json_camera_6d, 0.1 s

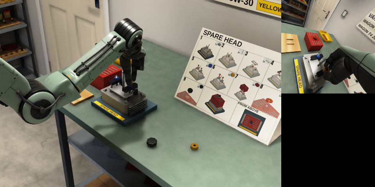R -39 -53 1291, 0 85 53, 14 -52 84, 17, tips 19 38 148, 31 74 150, 8 74 149, -14 51 67. Base. Camera 785, 0 -85 -53
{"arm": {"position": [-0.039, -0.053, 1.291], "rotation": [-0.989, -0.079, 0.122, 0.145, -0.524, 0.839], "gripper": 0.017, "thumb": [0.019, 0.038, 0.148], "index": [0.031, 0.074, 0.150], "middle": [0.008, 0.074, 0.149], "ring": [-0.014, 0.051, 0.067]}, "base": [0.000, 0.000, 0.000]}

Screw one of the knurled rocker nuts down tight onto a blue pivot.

{"arm": {"position": [-0.041, -0.051, 1.293], "rotation": [-0.894, -0.232, 0.384, 0.449, -0.474, 0.757], "gripper": 0.001, "thumb": [0.020, 0.052, 0.144], "index": [0.029, 0.066, 0.147], "middle": [0.007, 0.068, 0.147], "ring": [-0.014, 0.052, 0.067]}, "base": [0.000, 0.000, 0.000]}
